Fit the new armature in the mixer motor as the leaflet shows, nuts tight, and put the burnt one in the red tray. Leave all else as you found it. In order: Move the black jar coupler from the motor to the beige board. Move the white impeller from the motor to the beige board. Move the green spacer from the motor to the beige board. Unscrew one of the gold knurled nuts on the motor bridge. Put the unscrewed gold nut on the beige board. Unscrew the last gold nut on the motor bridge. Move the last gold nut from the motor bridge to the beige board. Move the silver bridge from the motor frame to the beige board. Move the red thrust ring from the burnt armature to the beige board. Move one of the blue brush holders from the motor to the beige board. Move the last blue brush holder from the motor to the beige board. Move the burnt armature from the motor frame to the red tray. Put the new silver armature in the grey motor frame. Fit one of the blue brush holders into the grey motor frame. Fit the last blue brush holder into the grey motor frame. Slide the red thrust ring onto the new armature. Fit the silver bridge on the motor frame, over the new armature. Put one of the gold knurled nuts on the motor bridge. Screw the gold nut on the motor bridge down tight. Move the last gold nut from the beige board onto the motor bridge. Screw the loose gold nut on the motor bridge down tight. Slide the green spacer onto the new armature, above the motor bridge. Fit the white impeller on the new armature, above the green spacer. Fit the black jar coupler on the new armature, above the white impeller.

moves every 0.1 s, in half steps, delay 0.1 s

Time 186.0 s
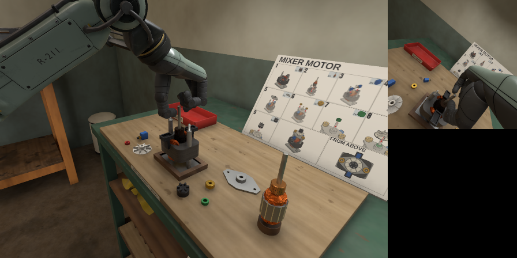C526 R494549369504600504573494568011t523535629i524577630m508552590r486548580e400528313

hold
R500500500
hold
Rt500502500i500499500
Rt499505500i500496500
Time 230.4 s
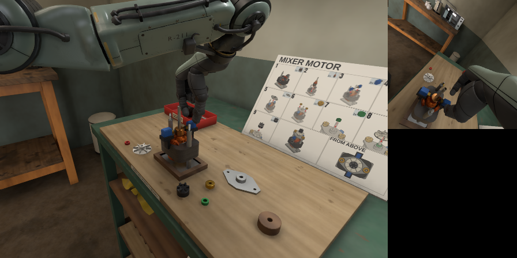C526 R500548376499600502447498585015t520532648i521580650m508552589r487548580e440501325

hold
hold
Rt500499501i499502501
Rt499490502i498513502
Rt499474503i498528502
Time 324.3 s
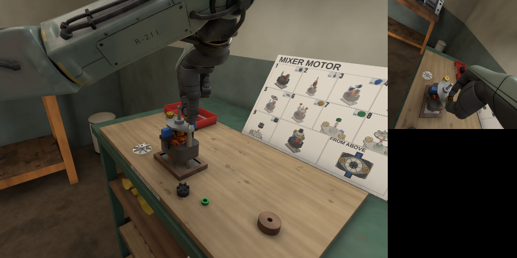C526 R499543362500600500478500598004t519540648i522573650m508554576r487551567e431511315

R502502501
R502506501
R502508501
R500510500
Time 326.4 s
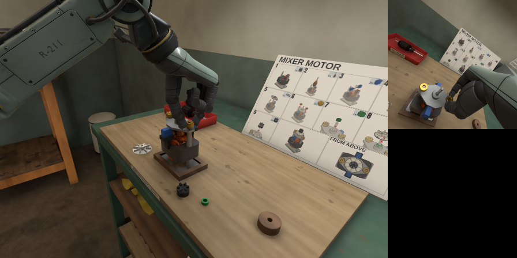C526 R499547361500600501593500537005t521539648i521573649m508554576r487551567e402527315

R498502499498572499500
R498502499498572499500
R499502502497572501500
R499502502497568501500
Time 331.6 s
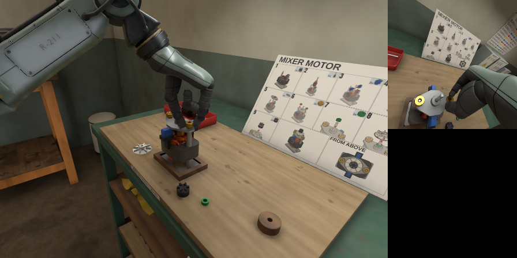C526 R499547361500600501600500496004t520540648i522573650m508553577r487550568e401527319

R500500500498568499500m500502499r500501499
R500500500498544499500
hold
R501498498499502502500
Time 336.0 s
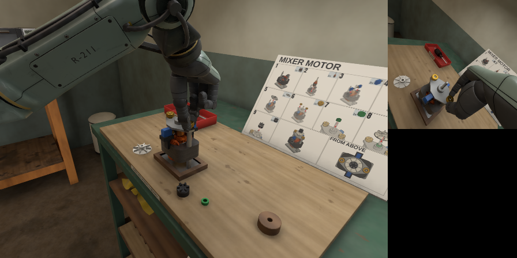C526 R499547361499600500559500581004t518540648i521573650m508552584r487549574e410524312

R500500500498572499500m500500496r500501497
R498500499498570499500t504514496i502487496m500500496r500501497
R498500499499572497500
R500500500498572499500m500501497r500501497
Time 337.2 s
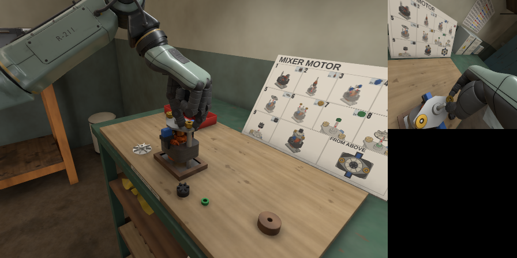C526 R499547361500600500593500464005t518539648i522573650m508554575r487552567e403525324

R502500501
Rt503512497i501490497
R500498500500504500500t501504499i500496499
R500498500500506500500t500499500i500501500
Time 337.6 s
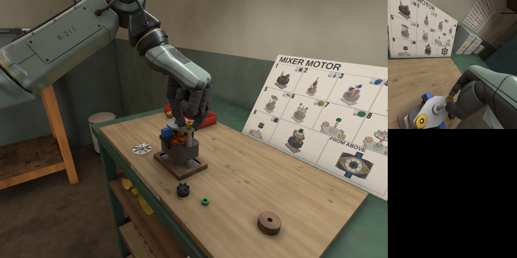C526 R499547361500600500593500463006t518539648i521573650m508554575r487552567e404524324

R500500500500504500500
R500498500500500500500i500501500
R500498500500472500500t501500500i500501500
R502500501500442500500t501498500i500503500
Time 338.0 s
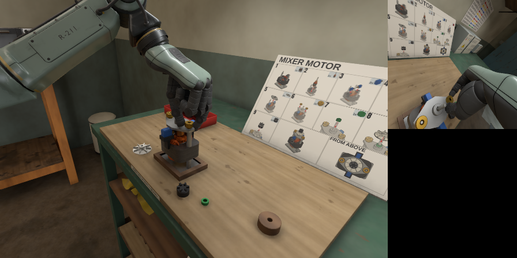C526 R499547361500600500595500469009t518537649i521575650m508554575r487552567e403525323

R501500498500430500500t501497500i500503500
R501500498500428500500t500497500
R500500500502426501500m500499504r500498504
R500500500503426499500i499501500m500498508r500497507
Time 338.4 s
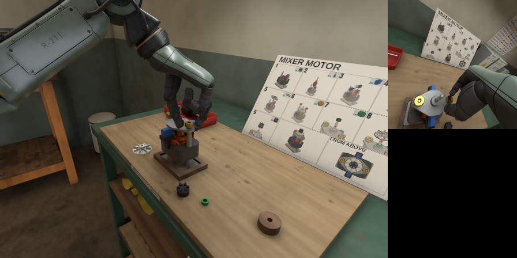C526 R499547361499600499597501524013t519534649i521578650m508554576r487552568e401527316

R501500498503428499500m500498509r500497509
R500500500502428501500m499499507r500499507
R502498501502426501500t501500500i500501500m499501504r500499505
R502500501502424501500m500500503r500500503
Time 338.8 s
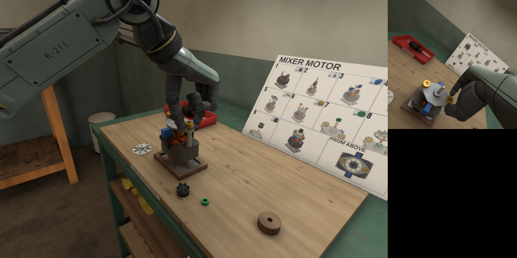C526 R499547361500600500569500572013t519533649i520579650m508552586r487549578e407525313

R500500500502424501500m500500503r500500502
R500500500499420502500m500500503
R500500500499416502500
R500498500501418503500
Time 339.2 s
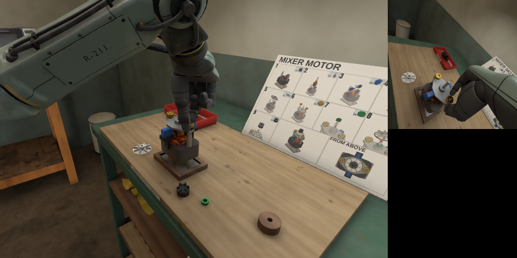C526 R499547362501600499515501599014t520533649i521580650m508552589r487549579e421518313

R500498500501426503500
R500498500502452501500
R499498502502482501500
hold
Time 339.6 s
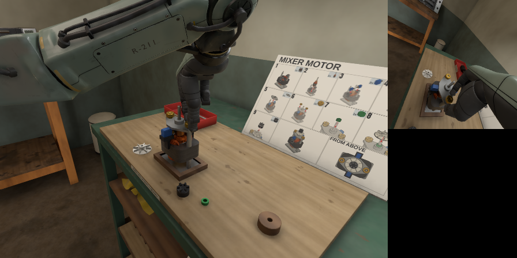C526 R499547362500600501478500598014t520533649i521580650m508552589r487549579e430512315

hold
R498502499t500501500
R500506500t500504500i500496500
Rt500505500
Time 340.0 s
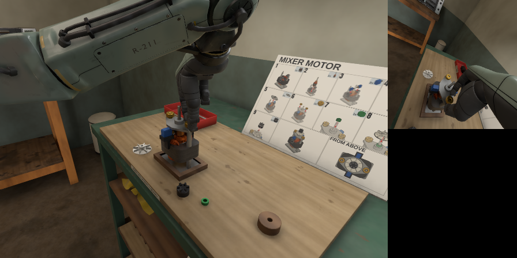C526 R499547362500600501478499598012t520535649i521579650m508552589r487549579e430512314

R500500500i500496500
Rt500504500i501495500
R500500500500504500500t500499500
R500500500500530500500i501495500
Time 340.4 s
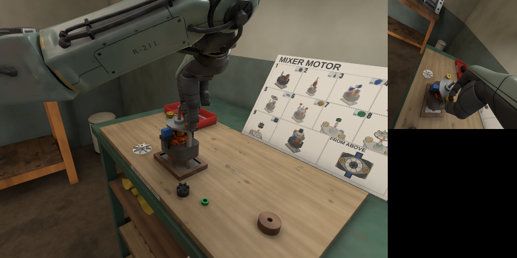C526 R499547362500600501479499598006t520538649i521574650m508552589r487549579e430512314

R500500500498560499500t500505499i500496499
R499500497498576499500t501512497i501491497m500500496r500500497
R499500497500580500500t502517495i502486495r500500496
R499500497500580500500t502515496m500500496
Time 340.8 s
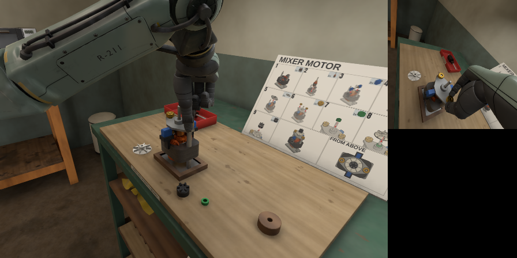C526 R499547362500600500532500595004t519539648i521573650m508553586r487549577e417521312

R500500500501576498500t502515496i502485495m500500496r500500497
R498500499501574498500m500500496r500500497
R498500499500572500500m500500496r500500497
R498500499498572499500m500500496r500501497
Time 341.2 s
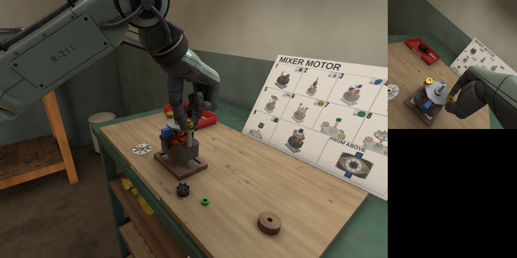C526 R499547361499600501579500561004t519540649i521573650m508553582r487549573e405526313

R500500500498572499500r500501497
R500500500498570499500m500500497r500501497
R498500499498570499500m500501497r500501497
R498500499498572499500
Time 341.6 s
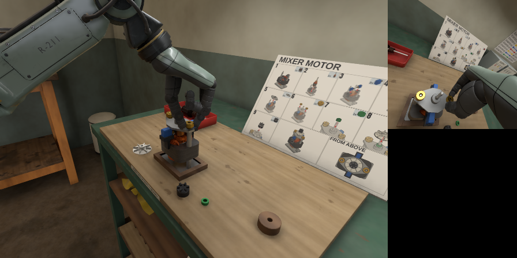C526 R499547361500600501599500510004t519540649i521573650m508553578r487550569e401527317

R500500500498570499500
R500500500498568499500m500500499r500501499
R498500499498544499500
hold
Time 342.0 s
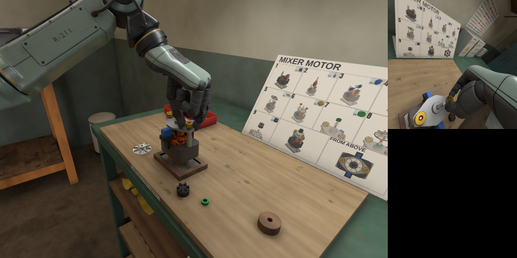C526 R499548361501600501593499464005t519540649i521573650m508554576r487551568e403525324

R500500500499502502500
hold
Rt502512496i502488496
R500498500500502500500t501505499i501495499
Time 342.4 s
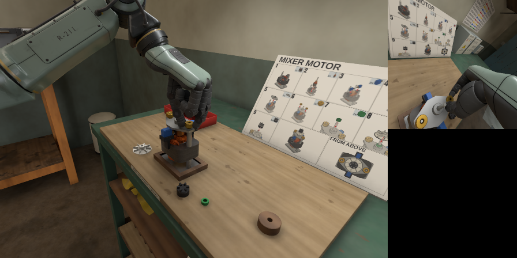C526 R499548361500600500593500463005t519540649i521573650m508554576r487551568e403525324

R501498498500506500500t500499500i500501500
hold
R500498500500498500500
R500500500500472500500t500500499i500501500
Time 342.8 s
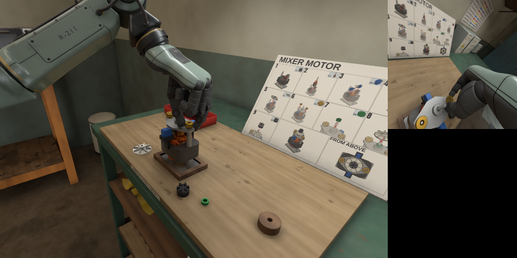C526 R499547361500600500592500462008t519537649i521574650m508554576r487551568e404524324

R500500500500444500500t500498500i499502500
R501498498500430500500t500495500i499505500m500500502r500499503
R501498498500426500500m500497505r500499506
R500500500502426501500m500499508r500499506
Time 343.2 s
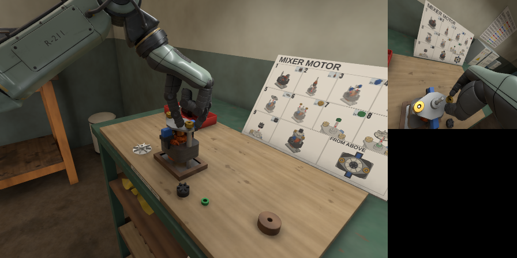C526 R499547361500600499599501510013t519534649i520578650m508553578r487550571e401527318

R502500501503428499500m500500505r500499507
R502500501503428499500m500500503r500499506
R500500500502426501500m500500503r500499505
R500498500502426501500
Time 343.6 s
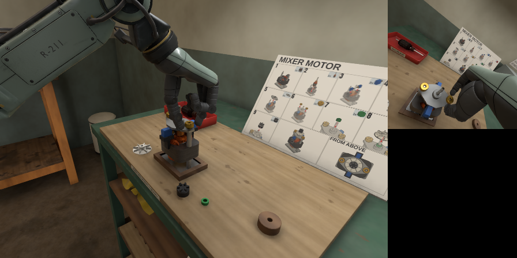C526 R499547361500600499579500562014t519533649i520580650m508552584r487549579e405526313

R500500500502426501500t500501500m500500503
R502498501502424501500m500500503
R502498501502418501500
R499498502502416501500m500501503
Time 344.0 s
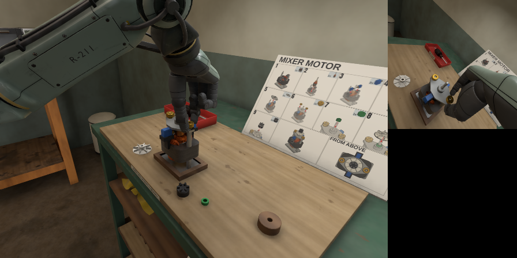C526 R499547361501600500531500595013t519533649i520580650m508552588r487549580e416521312

R500500500499420502500
R500498500499426502500
R499498502501450503500
R499498502
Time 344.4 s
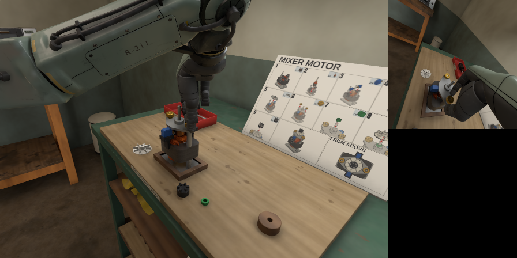C526 R499547362500600500479500598014t519533649i520580650m508553590r487549580e429512314

hold
R498498499500500500500
R500500500t500501500i500498500
Rt500505500i500495500
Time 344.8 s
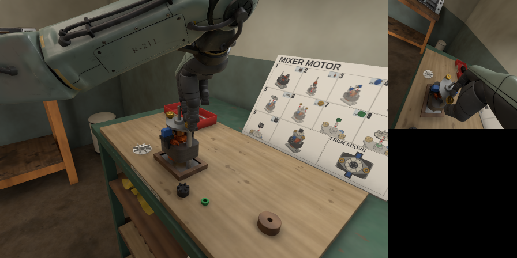C526 R499547362500600500478500598013t519534649i520579650m508553590r487549580e430512315

R500504500i501494500
Rt501505500i501494500
Rt501502500i501494500
R500500500t501504499i501495499m499500499
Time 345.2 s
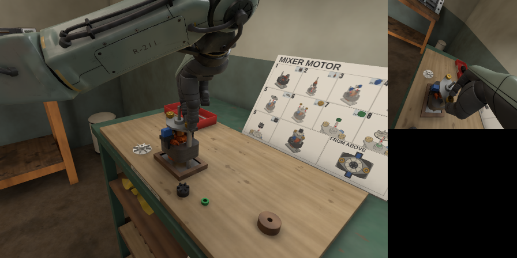C526 R499547362500600500478500598007t519538649i521575651m508553590r487549580e430512315

R500500500500502500500t501510497i501490496m500500496r500500497
R500502500500526500500t501516495i502485494
R501500498500554500500t502515495m500500496r500500496
R499498497500572500500t502515496m500500496r500500497
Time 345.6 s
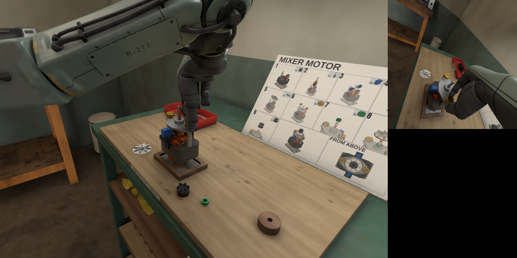C526 R499547362500600500499500600005t519539648i521573650m508553586r487549576e425516313

R500500500500580500500m500500496r500500497
R500500500501580498500i502485495m500500496r500500497
R498500499499578497500m500500496r500500497
R498500499498574499500m500500496r500501497
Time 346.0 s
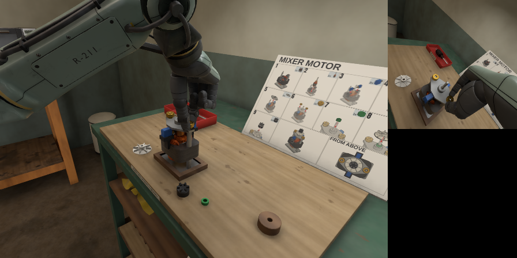C526 R499547361500600500557500582005t520540648i521573650m508553580r487549572e410524312

R500500500500572500500m500500497r500501497
R500500500501572498500m500501497r500501497
R498498499499572497500
R498500499498570499500m500501498r500501498
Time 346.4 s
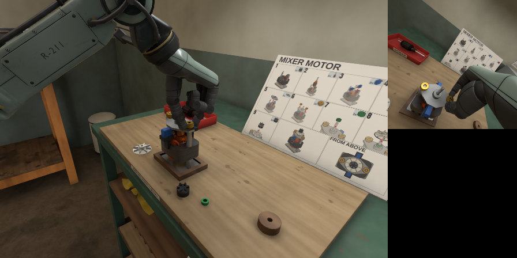C526 R499547361500600501592500539005t520540648i521573650m508554577r487550569e402527315

R500500500498570499500
R500500500498572499500
R500500500498572499500
R500498500498570499500
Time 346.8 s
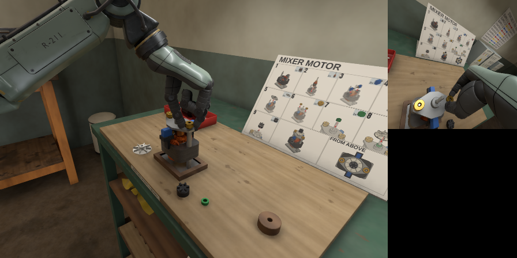C526 R499547361500600501599500485005t520539649i521573650m508554576r487551568e401526320

R500498500498548499500
R500498500497520501500
hold
hold
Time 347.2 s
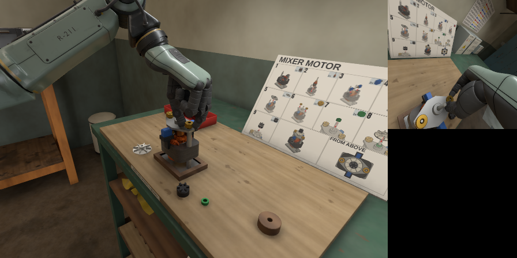C526 R499547361500600500593500463005t520539649i521573650m508554576r487551568e403525324

hold
R500498500500502500500t500513496i502487496r500501500
R501498498500506500500t500506498i501494498
Rt500499500i500501500r500499500
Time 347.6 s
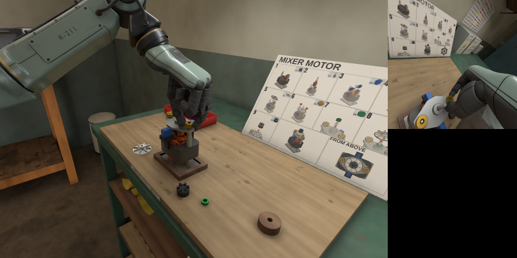C526 R499547361500600500592500461006t520539649i521573650m508554576r487552568e404524325

R500498500500498500500r500499500
R500498500500470500500i500501500
R500498500500440500500t500500499i500501500
R501500498502428501500t500499500i499502500
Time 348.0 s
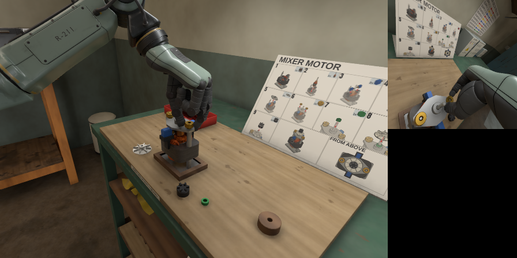C526 R499547361500600499599500483008t520537649i521575650m508554576r487551568e402526321

R501500498502428501500t500496500i499503500
R501500498503428499500
R500500500503426499500t500497500m500500502r500499502
R500500500502426501500i500501500m500499506r500499506
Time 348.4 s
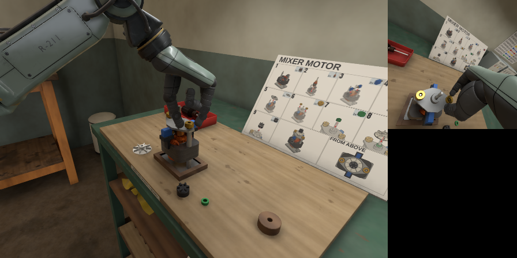C526 R499547361500600500592500538014t520533649i520578650m508554576r487550568e402527315

R500500500502428501500i500501500m500496507r500499506
R502500501502426501500m500499505r500499507
R502500501502424501500m500500503r500499506
R500500500502422501500m500500503r500499505
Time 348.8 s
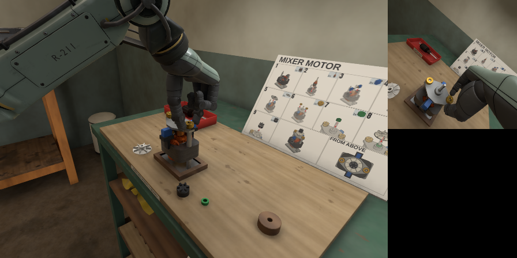C526 R499547361500600500557500582013t520533649i521579650m508552583r487549577e410524313

R499500502502420501500m500500503
R499498502502418501500
R500498500499420502500m499500503
R500500500499426502500
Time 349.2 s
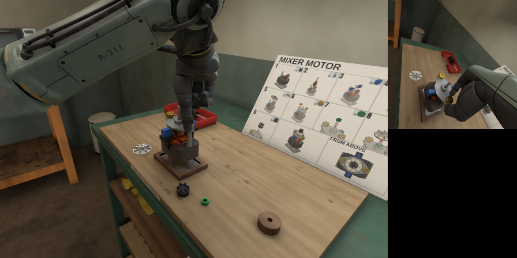C526 R499547362501600500499500600013t520533649i521579650m508552586r487548579e425516313

R499498502501454503500m500500503
R499498502501484503500m500501502
Rm500501502
R498498499500500500500
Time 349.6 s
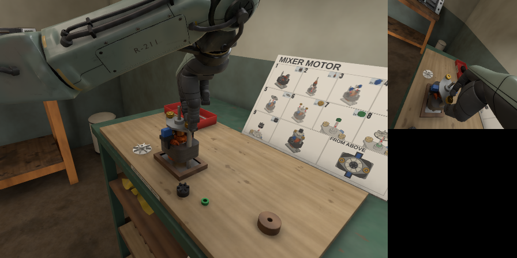C526 R499547362500600500478500598013t520533649i521579650m508552589r487548579e430512315

Rt500501500i500499500
R500504500t499505500i500496500
hold
R500502500t500504500i501495500
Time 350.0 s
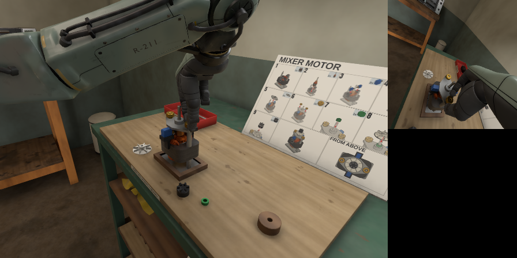C526 R499547362500600500478500598009t519537649i521576650m508552589r487548579e430512315

Rt500501500i500495500
Ri500499500
R500500500500504500500t501506498i501495498m500500499
R500502500500528500500t501512497i502490497m500500496r500500497
R501500498500558500500t501516495i502486495r500500496
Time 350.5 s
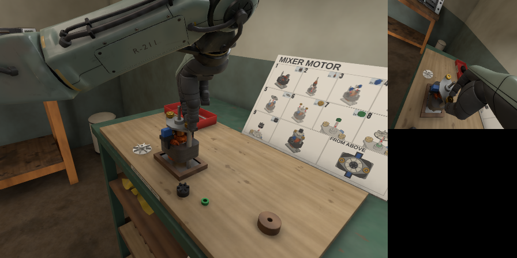C526 R499547362500600500482500598007t519538648i521574650m508552589r487548579e428514314

R499498497500574500500t502515496m500500496
R498500499501580498500i502486496m500500496r500500497
R500500500501580498500m500500496r500500497
R501500498500578500500t504514496i502487496m500500496r500500497
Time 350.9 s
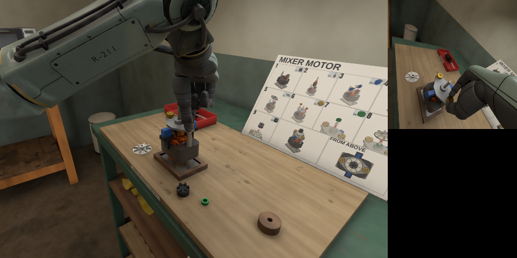C526 R499547362500600500538500592004t517539648i522573650m508553583r487548574e413523312

R501500498498574499500m500500496r500501497
R498500499499572497500t505514496m500500496r500501497
R498500499499572497500
R501500498498570499500m500501497r500501497
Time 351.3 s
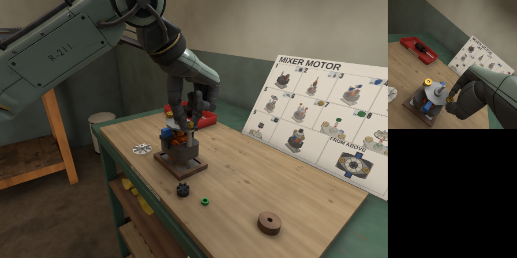C526 R499547361500600501583500556005t518539648i522573650m508553578r487549571e403527314

R498500499498570499500
R498500499498572499500
R498500499500572500500r499502499
R500500500500570500500
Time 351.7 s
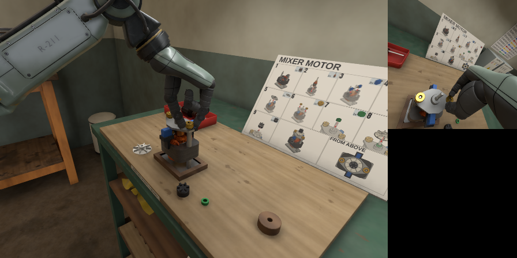C526 R499547361500600501600500504005t519539648i522573650m508554576r487550568e400527319

R500500500498568499500
R500498500497546501500
R500498500497518501500
hold
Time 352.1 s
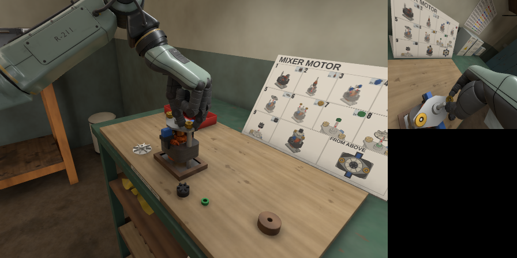C526 R499547361500600500593500464005t519539648i522572650m508554576r486552567e403525324

hold
hold
R500500500500502500500t503512497i501489497
R500498500500506500500t501505499i500495499
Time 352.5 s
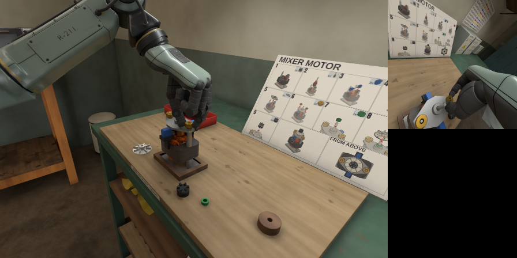C526 R499547361500600500593500463005t519539648i522572650m508554576r486552567e403525324

Rt500499500i500501500
R500498500502496501500
R500498500502470501500i500501500
R501500498500442500500t501500500
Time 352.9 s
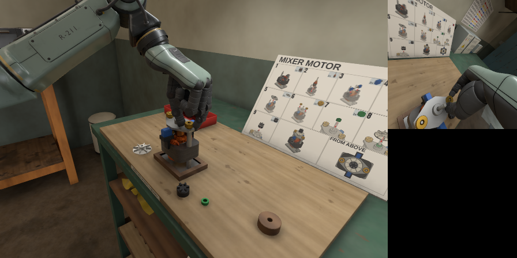C526 R499547361500600500594500465008t519537649i521575650m508554576r486552567e403525323

R501500498500430500500t500498500i500502500
R501500498500426500500t500497499i500503499
R500500500503426499500
R500500500503428499500t500498500m500501504r500498505
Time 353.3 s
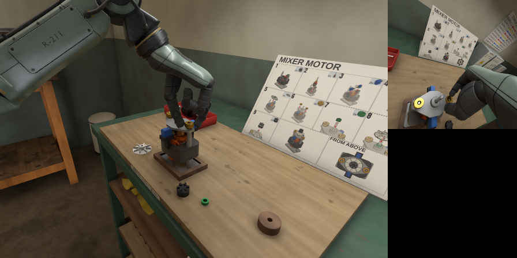C526 R499547361500600499598500519011t519535648i521577650m508554576r486552567e401527316

R500500500502428501500i499501501m500498508r500499506
R502500501502428501500i499501501m500498509r500499506
R502498501502426501500m500500505r501499506
R500500500502424501500m500501504r501499505
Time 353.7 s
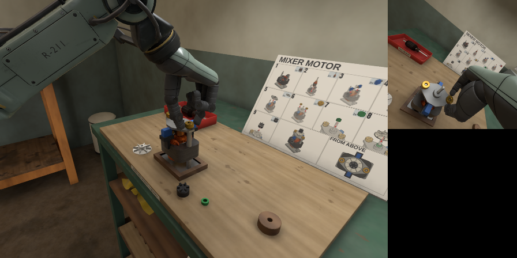C526 R499547361500600500574500568013t519533648i520579650m508552584r486550574e407525313

R500500500502422501500m500500503r500498505
R500500500499420502500m500500503
R501498503499418502500m500500502
R501498503501420503500m500500502
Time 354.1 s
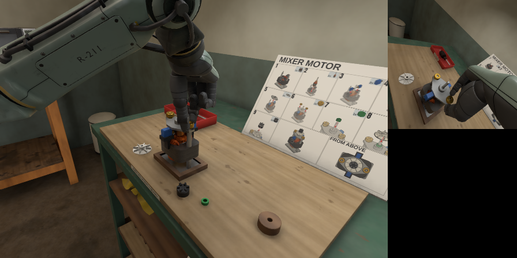C526 R499547361501600499521501598013t519533648i520579650m508552588r486548580e421518313

R500498500501428503500
R498498499501454503500
hold
R498500499500498500500
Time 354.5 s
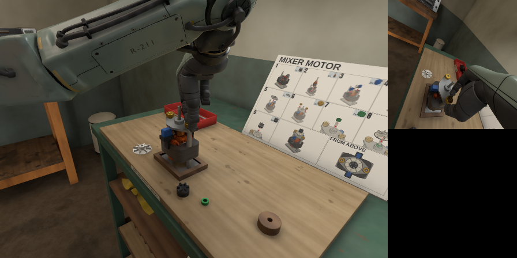C526 R499547362500600500478500598013t519533648i520579650m508552589r486548580e430512315

hold
R500500500i500498500
R502502501t500504500i501494500
R500504500
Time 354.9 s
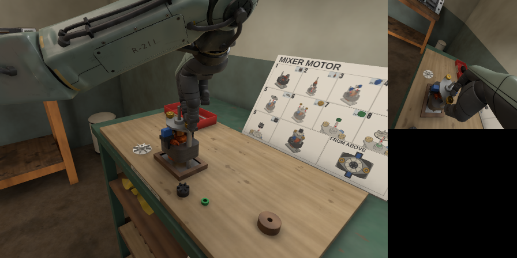C526 R499547362500600500478500598013t519533648i520578650m508552589r486548580e430512315

Rt500504500i501494500
R500500500t500503501i500499500
Rt500503500
R500500500500504500500t500500499i500497499
